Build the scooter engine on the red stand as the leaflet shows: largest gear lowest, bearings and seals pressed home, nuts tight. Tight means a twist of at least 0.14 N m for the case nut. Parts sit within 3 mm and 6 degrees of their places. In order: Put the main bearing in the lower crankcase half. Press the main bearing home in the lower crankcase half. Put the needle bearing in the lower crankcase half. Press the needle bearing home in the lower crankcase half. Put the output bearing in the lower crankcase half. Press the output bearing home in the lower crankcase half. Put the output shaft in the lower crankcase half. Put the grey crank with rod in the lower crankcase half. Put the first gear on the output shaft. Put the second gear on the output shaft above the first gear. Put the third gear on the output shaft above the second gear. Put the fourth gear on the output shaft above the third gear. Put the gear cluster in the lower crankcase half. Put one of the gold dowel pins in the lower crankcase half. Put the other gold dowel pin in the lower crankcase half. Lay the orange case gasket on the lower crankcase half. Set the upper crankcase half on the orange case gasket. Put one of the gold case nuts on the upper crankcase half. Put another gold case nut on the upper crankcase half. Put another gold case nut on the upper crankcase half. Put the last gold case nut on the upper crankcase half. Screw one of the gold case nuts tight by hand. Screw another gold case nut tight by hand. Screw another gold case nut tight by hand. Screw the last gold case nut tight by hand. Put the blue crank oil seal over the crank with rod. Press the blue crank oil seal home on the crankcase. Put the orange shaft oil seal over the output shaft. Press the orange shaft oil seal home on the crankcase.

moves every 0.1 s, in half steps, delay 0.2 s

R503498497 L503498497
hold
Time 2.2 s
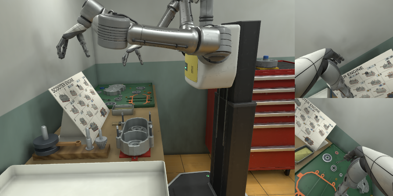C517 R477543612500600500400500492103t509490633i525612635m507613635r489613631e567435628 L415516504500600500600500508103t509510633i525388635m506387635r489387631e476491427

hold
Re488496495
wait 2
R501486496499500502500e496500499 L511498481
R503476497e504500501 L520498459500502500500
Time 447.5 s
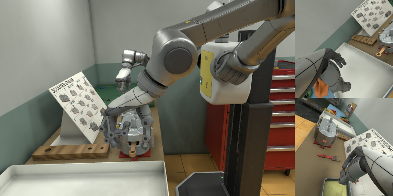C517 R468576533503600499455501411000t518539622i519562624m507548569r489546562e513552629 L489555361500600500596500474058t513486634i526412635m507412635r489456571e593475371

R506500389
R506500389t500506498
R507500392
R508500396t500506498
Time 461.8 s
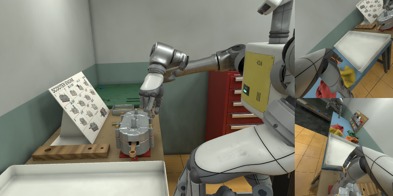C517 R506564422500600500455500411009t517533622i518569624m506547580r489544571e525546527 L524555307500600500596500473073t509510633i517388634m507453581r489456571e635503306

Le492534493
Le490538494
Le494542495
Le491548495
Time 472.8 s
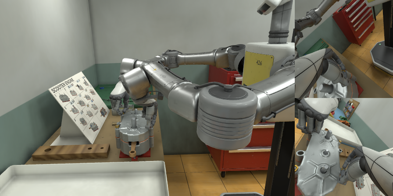C517 R470582476501600501434501425000t518539622i519563624m507547572r489545563e538536566 L503583439499600500451499413000t518460621i519438623m507453572r489456564e535534349

R503498500500598503500t500499500i500501500 L499496504498598499500t500501500i500499500e458494594
R503498500500556503500 L502496504498556499500
R501498498502502501500t500499500i500501500 L503496503497502500500t500501500i500500499m500500501r500500501
R501498498502444501500i500501500 L503498503497444500500i500500499
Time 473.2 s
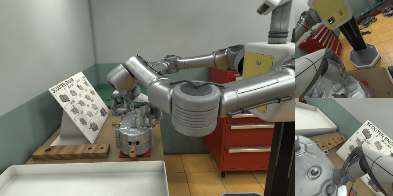C517 R470582476501600499401500487002t518538622i519564624m507547572r489545563e535541560 L502583439500600501406500467001t518462622i519435624m507453572r489457564e527534364

R503498500502404501500t499496500i499504500 L503498500500404500500t499503500i499497499
R503498503500390500500 L503498497500388500500t499503500i499496500
R500496503499388502500 L503498497502388501500t500503499e552490407
R499496502499392502500m500500504r500499504 L501498498503390500500t500502500i500499500m500500503r500500502
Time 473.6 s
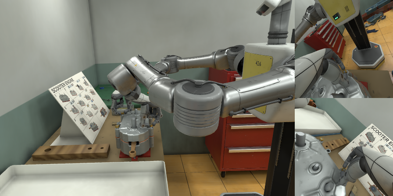C517 R470583476501600500411501454004t517536622i518566624m507547572r489545563e538539565 L502582439499600499422499437004t517464622i519434623m507453573r489457565e530534356

R499496502499394502500m500500506r500499505 L501500498502392501500m500500505r500500504
R501498498498394499500m500500506r500499506 L503500497502394501500m500500505r500500505
R501494498498394499500t500501500i500498499m500500505r500499505 L504498501503396503500m500500504r500500504e534512458
R503496497498392499500t501504500i501494499 L506498502503394503500t500496500i500504500e520542480
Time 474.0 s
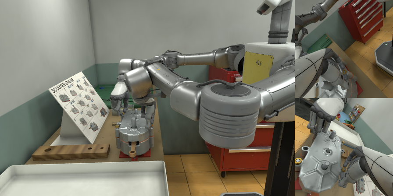C517 R470583477499600501478501402008t517533622i518569624m507547577r489544568e535534561 L502583439501600497500497400008t517467622i518431623m507453577r489457568e542530337

R503496497501390498500t501505500 L504498501503392503500
R504496498501388498500t501505500i500499500 L502498501502388504500t500496500i500504500
R503498500501386498500t501505500i500501500 L502500501500386503500t501496500i501504500
R504498501501416498500t500502499i500497499 L503496503500416503500t500499500i500499500
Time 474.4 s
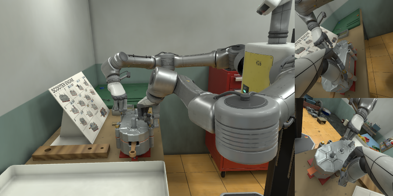C517 R470582476499600499544500410003t517536622i519566624m507547580r489543572e528534545 L502582439501600499562498421004t517464622i518434623m507453580r489457571e545536335

Rt500504498i501492497m500500497r500501497 Lt500497499i500502499
R506498502503524500500t501508497i502489496r500500497 L503498503499524502500t501494498i501506497m500500497r500500497
R504496501503576500500t501509497m500500496r500500497e516512585 L503500503499578502500t501491497i502509496
R503496503501606498500t501510497m500500497r500500497 L502500501499606502500t500492497m500500496r500500497
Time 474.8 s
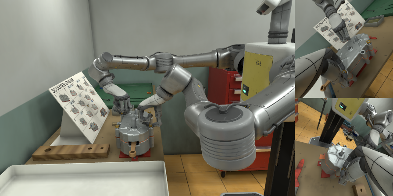C517 R470583476500600498586499448001t518539622i519565624m507547580r489544571e523532525 L502582439501600500594499467003t517463622i519435624m507453580r489457571e540543342

R505498504500612500500t501510497m500500497r500500497e539514626 L500498500500612500500t500492497m500500497r500500497
R503498503497610500500t501510497m500500497r500500497 L497498497501610498500t500493498m500500497r500500497
R503498503497608500500t501509497m500500497r500501497 L497496497501606498500t500492498i500506498m500500497r500500497
R503500503497606500500e541484584 L496496499503604500500t500492498m500500497r500499497
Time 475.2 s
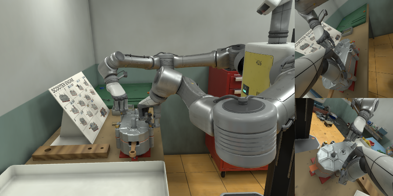C517 R470582476500600501537501407000t518539622i519563624m507547575r489544566e529534547 L503583439500600498555498416000t518461621i520439622m507453575r489457567e545535335

R503500500497604500500t501509497i501491496m500500497r500501497 L497496500503604500500
R504500498496602502500e526514541 L497496500501604498500t500493497m500500497r500499497
R504500498497606503500t501508497m500501497r500501498e514548515 L496496502500606497500t500493497m500500497
R503500500499610502500t500507498i501493497 L497496503500608497500t500495498i501506498m500500498
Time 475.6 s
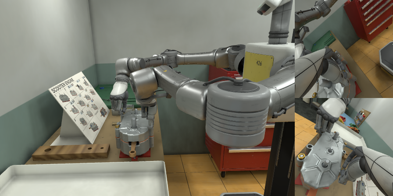C517 R470582476501600501463502407000t518540622i519564624m507547571r489545563e536531564 L503583439499600499483499402000t518460622i519438623m507453572r489456563e540530340

R501500498499614502500t500502499i500497499m500500501r500500501 L497496503500614497500t500498499i500502499m500500501r500500501
R501498498500608503500t500499500i500501500 L499496504498608499500t500500501i500499500m500500502
R501498498500570503500 L500496506498570499500t500501500m500500502
R503498500500528503500i500501500 L502496504498528499500r500500501
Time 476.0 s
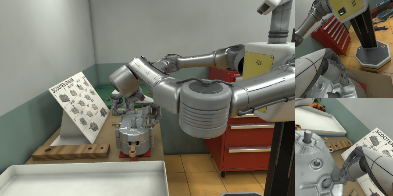C517 R470582476501600500405501470001t518539622i519564624m507547570r489545562e536541561 L503583438500600500413500451000t518461622i519437623m507453570r489455562e528533362

R503498500t500500499i500501500 Lt500501499i500500499
Rt500498500i500503500 Lt500502500i500498500
Rt499495500i499505499m500499503r500499502 Lt499503500i499496500
Ri499503499m500499506r500499505
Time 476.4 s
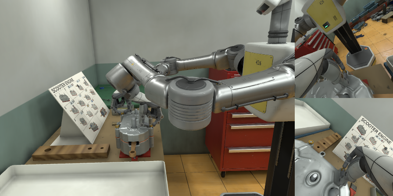C517 R470582476500600499400500490003t518537622i519566624m507547570r489545562e535542559 L502582439500600500405500470003t517463622i519435623m507453571r489455563e527533365

Ri500501500m500500507r500499506 Lt500502500i500499500m500500503r500501502
Rm500501505r500499506 Li500499500m500500506r500501505
R501498498m500500502 Lt500501500m500500506r500501506
Rm500500502 L503498497m500500505r500500505
